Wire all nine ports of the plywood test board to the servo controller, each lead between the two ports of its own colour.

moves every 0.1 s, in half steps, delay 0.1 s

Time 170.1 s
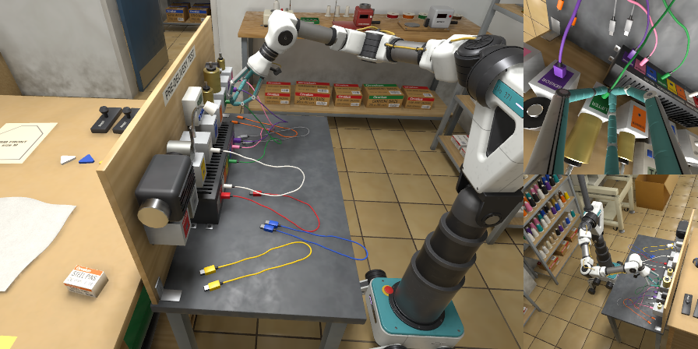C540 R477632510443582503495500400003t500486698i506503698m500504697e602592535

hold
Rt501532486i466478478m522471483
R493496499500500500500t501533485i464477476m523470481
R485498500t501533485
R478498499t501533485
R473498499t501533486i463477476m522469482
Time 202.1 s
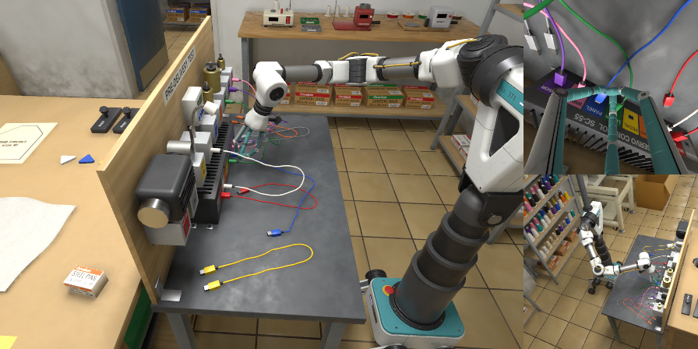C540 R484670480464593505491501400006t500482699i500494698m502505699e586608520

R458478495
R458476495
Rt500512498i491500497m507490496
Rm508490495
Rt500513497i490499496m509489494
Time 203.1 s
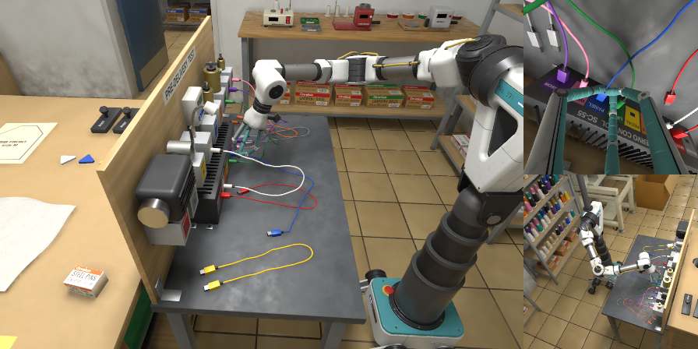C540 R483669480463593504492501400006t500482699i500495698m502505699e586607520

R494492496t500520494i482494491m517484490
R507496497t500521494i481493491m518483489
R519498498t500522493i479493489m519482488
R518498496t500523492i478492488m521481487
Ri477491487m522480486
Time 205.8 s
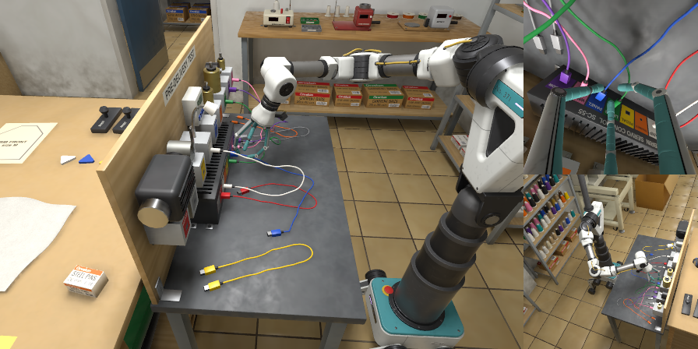C540 R488665480459591502494500400033t500477700i519511700m480512699e593605526

R592472456500494504500
R606486443500492504500
R614496435501492506500
R615500430500492504500
R607500421500492504500
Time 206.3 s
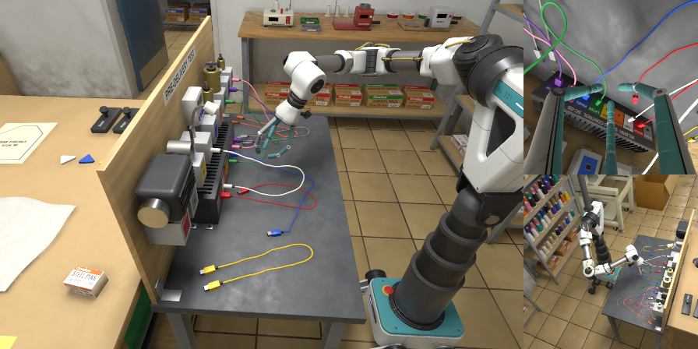C540 R508659471455589501498500400035t500476700i520512700m479512699e603603532

R598498410498492505500
R576498396499492507500e481522482
R557498382499492507500e454536462
R532498371500492504500e429548440
R513500369500494504500e417554423
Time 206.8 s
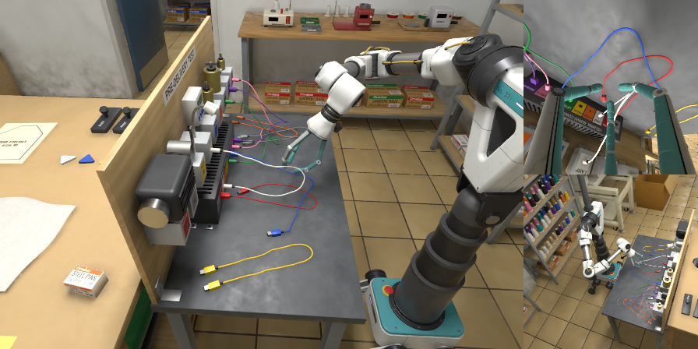C540 R527659450451587498504500400035t500476700i520512700m479512699e602607530

R497500367501494506500e414552412
R485500371499492507500e420548405
R473502372499492507500e425540402
R462504377499492507500e431532402
R448508385501492506500e440524406
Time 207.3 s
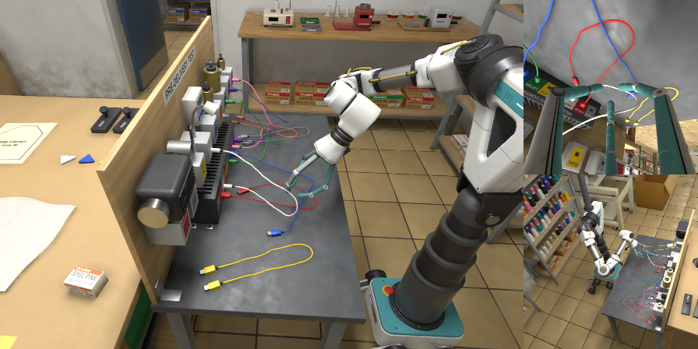C540 R526660421447585494510500400035t500476700i520512700m479512699e582619509

R445516398501492506500e455520419
R455526426499494507500e476518447
R473534455
R487526482
R497514493
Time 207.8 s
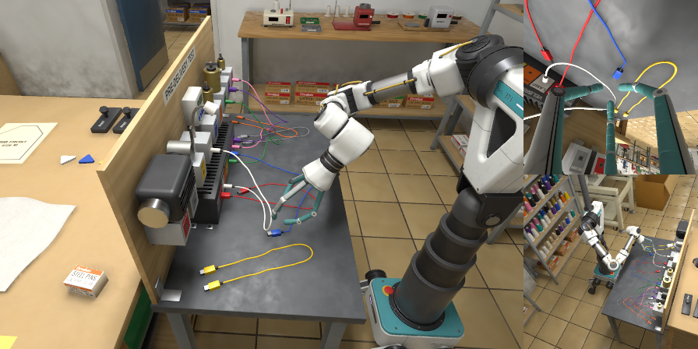C540 R515665401444582492514500401035t500476700i520512700m479512699e572624492

hold
R502500499500498500500
hold
hold
R510482493
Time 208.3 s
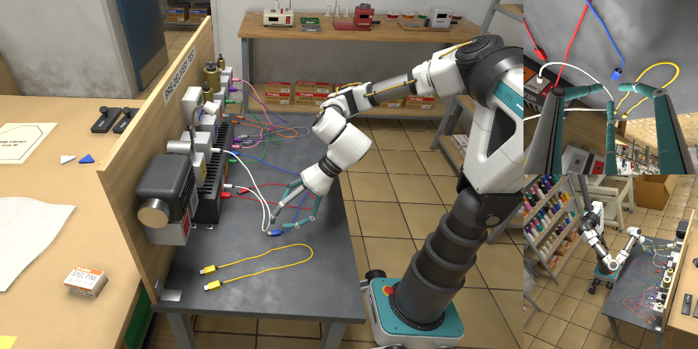C540 R514667400443582491515500401035t500476700i520512700m479512699e573624492

R517466488
R525450482
R528444479
R526448480
R521456484
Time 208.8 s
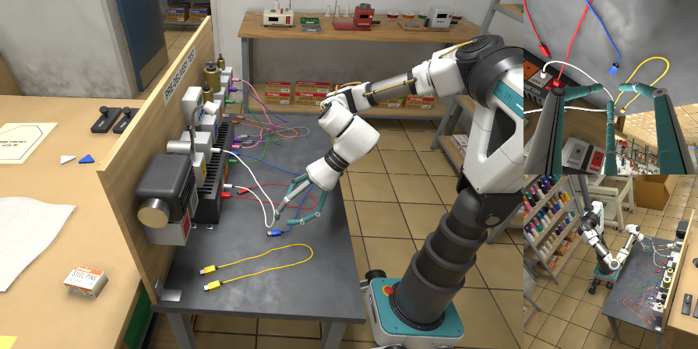C540 R518660398443582491516500401035t500476700i520512700m479512699e570623490

R513472490
hold
hold
hold
hold
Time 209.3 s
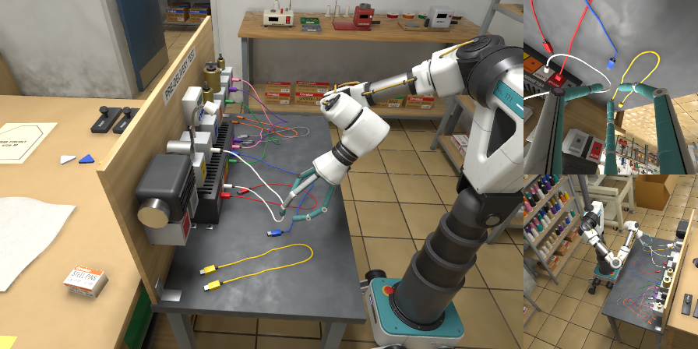C540 R520654396443582491516500401035t500476700i520512700m479512699e568621487

R499518503
R493540508500498500500
R488562512501496502500e527514531
R484570514501494502500
R484574514500494500500
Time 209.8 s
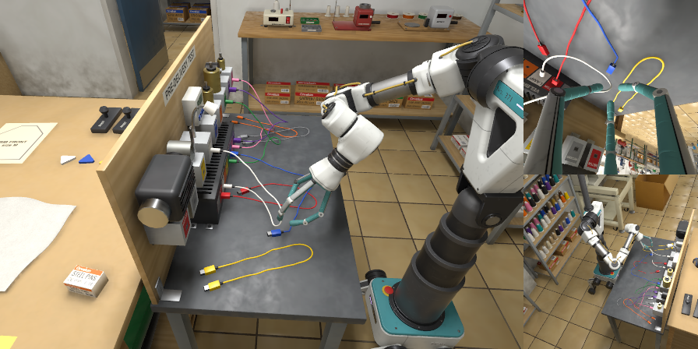C540 R519662398443582490517500401035t500476700i520512700m479512699e570623490

R485572511500494500500
R489562509
R495552504
R498542501
R500536500
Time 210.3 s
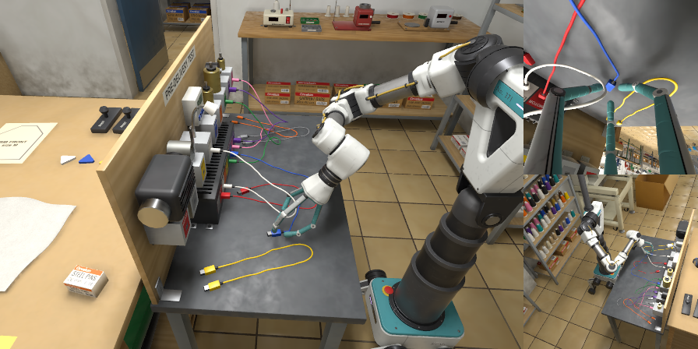C540 R516676400444582489520500402035t500476700i520512700m479512699e577628494

R499522498
R502514499i504500501
Ri508501503
Rt500503500i505499503m502499500
Rt500505500i503498503m504498500
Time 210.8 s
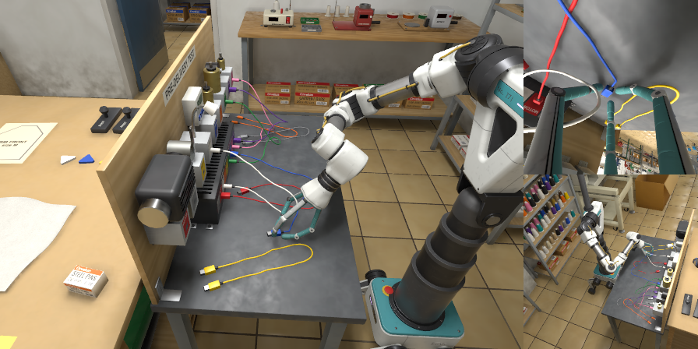C540 R516680400444582488520500402030t500476700i512510697m479512699e578629494

Rt500505500i502498503
Rt500505500i502498502m504498500
Rt500505500i501497502m504498500
Rt500500499i506500502m504498500
Rt500499499m504498500
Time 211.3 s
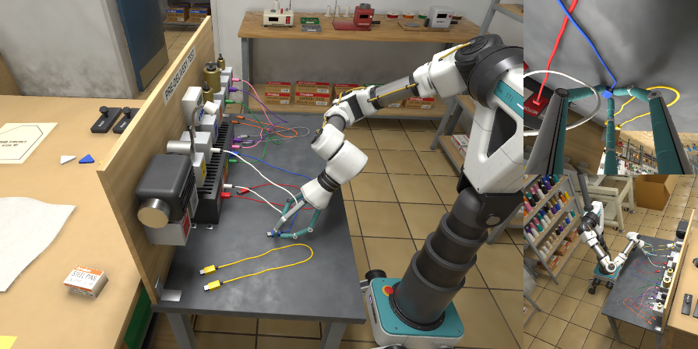C540 R516680400444582488520500402018t500482700i508508698m486508699e578629494

Rm504498500
Rm504498500
Ri504499502m501499500
Rt500510497i492492497m512493495
Rt500520493i481486491m523486489
Rt500525491i475482487m529482485
